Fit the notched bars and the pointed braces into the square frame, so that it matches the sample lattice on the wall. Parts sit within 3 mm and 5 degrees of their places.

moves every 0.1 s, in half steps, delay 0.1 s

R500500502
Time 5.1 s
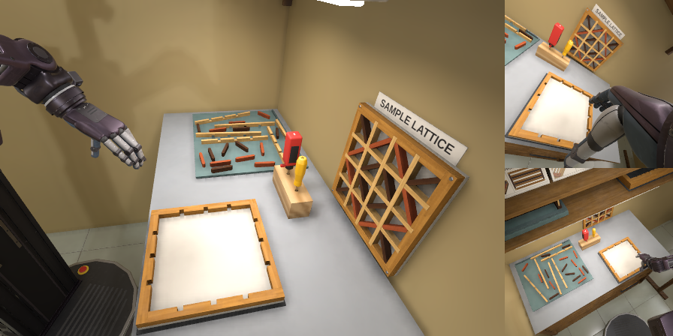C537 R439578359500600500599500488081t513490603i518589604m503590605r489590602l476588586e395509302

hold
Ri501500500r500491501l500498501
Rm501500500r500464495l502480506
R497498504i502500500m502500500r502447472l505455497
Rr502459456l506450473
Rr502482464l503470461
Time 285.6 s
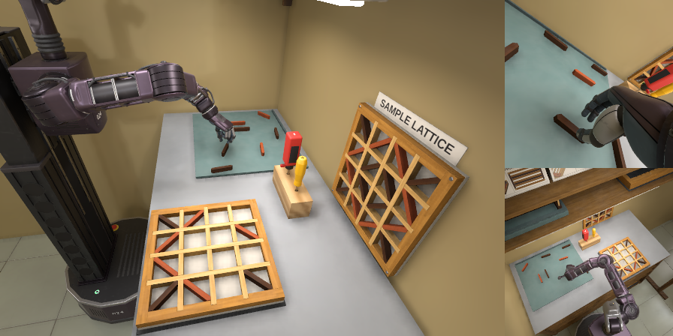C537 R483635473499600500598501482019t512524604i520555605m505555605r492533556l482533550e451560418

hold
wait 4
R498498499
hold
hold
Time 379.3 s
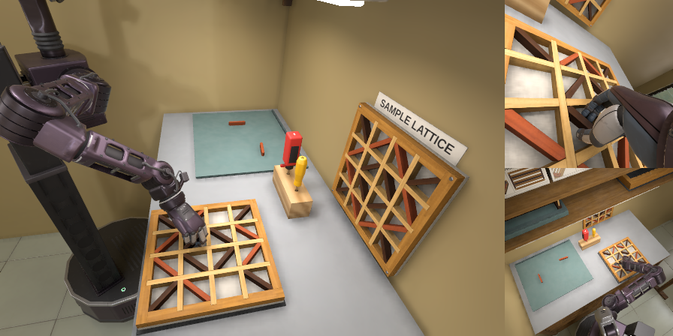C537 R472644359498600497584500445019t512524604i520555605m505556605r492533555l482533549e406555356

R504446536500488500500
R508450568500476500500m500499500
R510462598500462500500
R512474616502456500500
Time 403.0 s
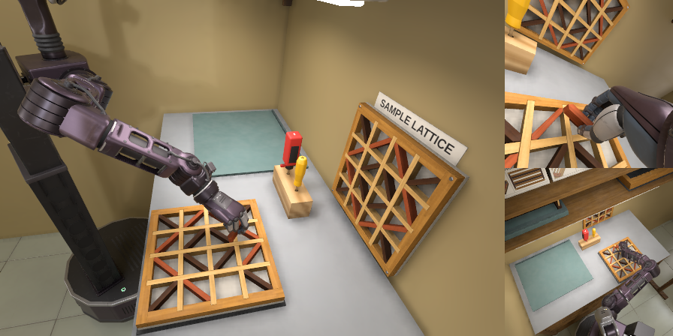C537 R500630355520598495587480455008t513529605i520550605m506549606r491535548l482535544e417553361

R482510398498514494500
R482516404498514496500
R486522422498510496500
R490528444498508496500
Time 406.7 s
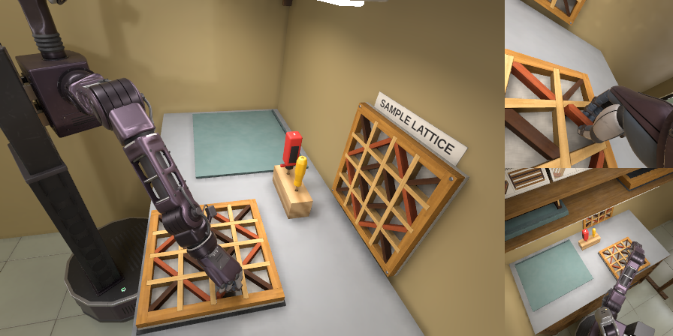C537 R497643328501600498586498449008t513529605i520550605m506549606r491535548l482535544e440555374

R498510502
R498512502
hold
hold
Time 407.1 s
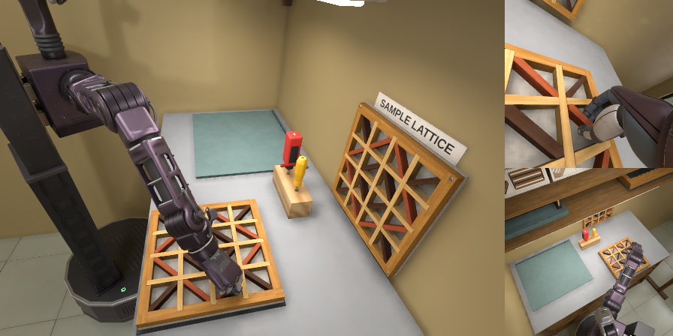C537 R497646328500600499586499449008t512529605i520550605m506549606r491535548l482535544e441557374

hold
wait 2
R496500502
hold
hold
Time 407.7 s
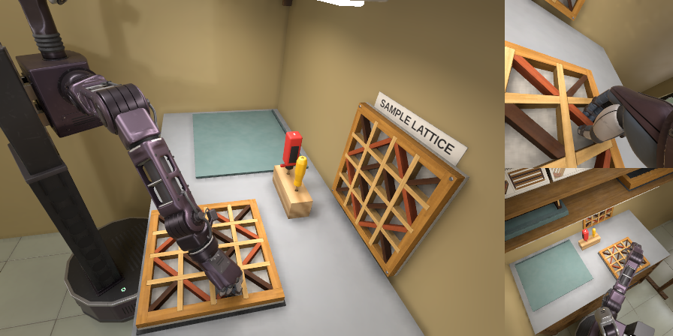C537 R497646328500600499586499449008t513529605i520550605m506549606r491535548l482535544e440558373

hold
Rt499506498i500498499m499497499r500501500
Rt500502500i500499500m500499500
Rt500499500i500501500m500501500r500499500
Rt500497500i500503500m500503500r500499500
Rt500495500i500505500m500505500
Rt500495499i500505500m500506499r500500503l500500501
Rt500495499i500502500m500504499l501498503
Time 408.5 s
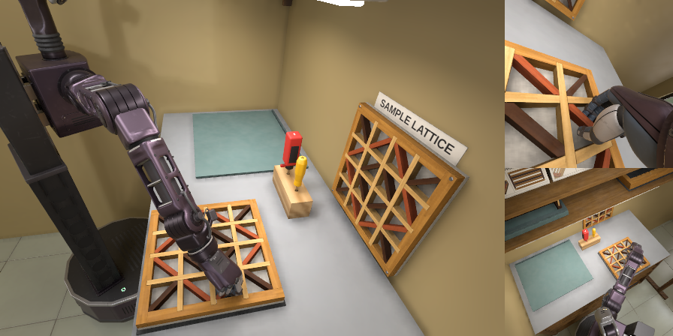C537 R497646327500600499586499449014t512526605i520553605m506552606r491534548l482535544e440558373

Rr500499503l500498504
Rt500499500r500499503
Rt500501501m499503501l500500503
Rr500500502
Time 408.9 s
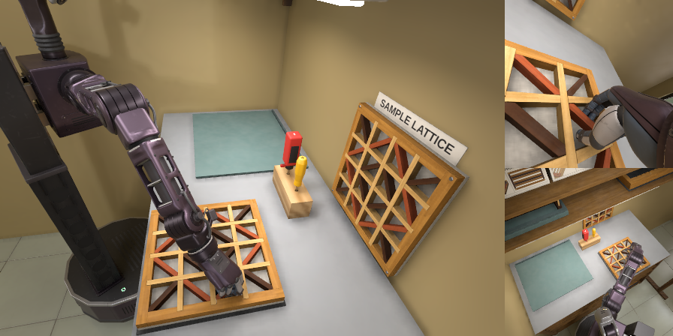C537 R497646328500600498586499449020t512522604i520555605m506554604r491533553l482533548e440558373

hold
R500496500t501501500r500500501
R500488500m500503501r500501501
R498478500
R498462502
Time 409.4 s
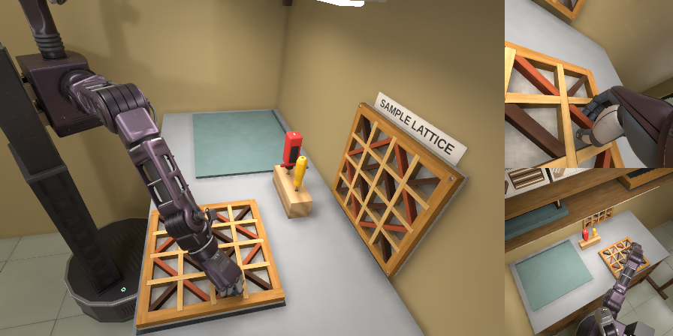C537 R497646328500600499586499449019t513523605i520555605m505554605r492533555l482533549e441557374

R496450504m500501500
R488436516494504498500m500499500
R476426528486508496500m500498500
R458418544480512494500
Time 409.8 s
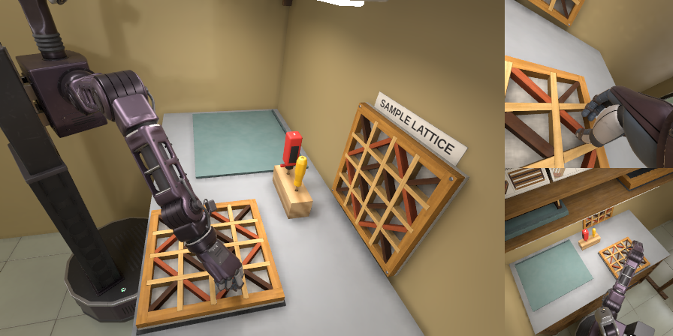C537 R496637328500600497585498448020t513523605i520555605m505557606r492534555l482533550e439549376

R444418556474514494500
R438424560472514492500
R444432558472514492500
R458446546478512494500
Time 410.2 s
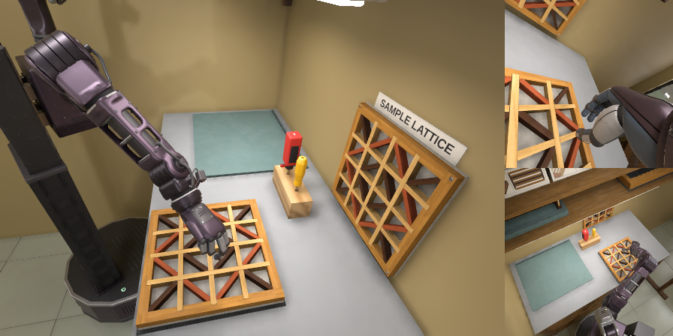C537 R487621337504598481580485442019t513523605i520555605m505555606r492534555l482533550e419535370

R472462534484508496500
R486480520
hold
hold
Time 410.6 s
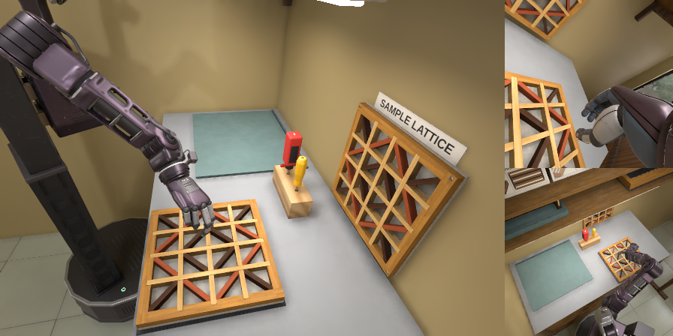C537 R481613343507595469576475440019t513523605i520555605m505555606r492534555l482533550e411529371

hold
hold
R500498504498500500500
hold
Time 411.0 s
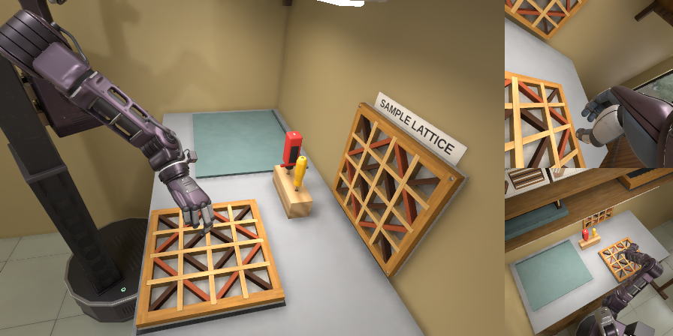C537 R481613343506595469576475440019t513523605i520555605m505555606r492534555l482533550e411529371

Re510498506
R500500502
hold
hold
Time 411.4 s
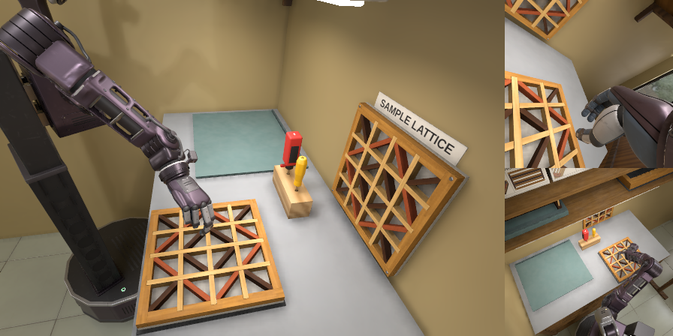C537 R481613343506595468576475440019t513523605i520555605m505555606r492534555l482533550e412529372

hold
hold
hold
hold
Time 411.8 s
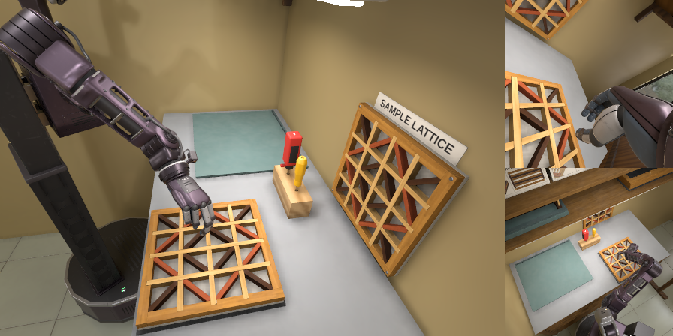C537 R481613343506595468576475440019t513523605i520555605m505555606r492534555l482533550e412529372

hold
hold
hold
hold
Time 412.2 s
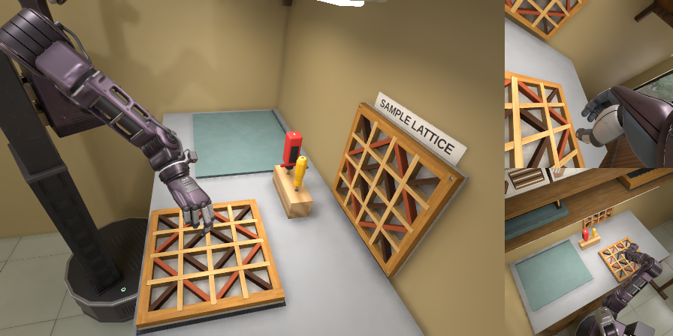C537 R481613343506595468576475440019t513523605i520555605m505555606r492534555l482533550e412529372

done
